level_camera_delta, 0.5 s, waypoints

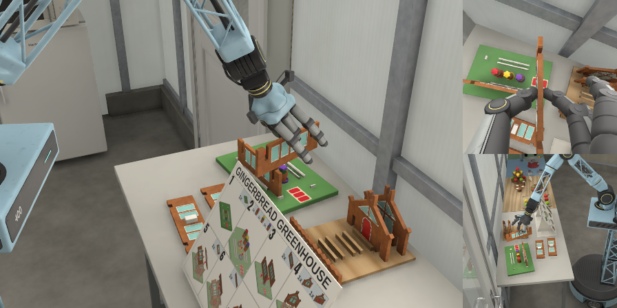R 133 669 1189, 41 88 25, 62 -7 -78, 4, tips 0 -15 175, 30 95 176, 0 12 178, -30 95 176. Camera 879, -1 52 86, 100 2 0

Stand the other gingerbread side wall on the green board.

R506505564501431501496t500517492i500500500m500473486r500500500
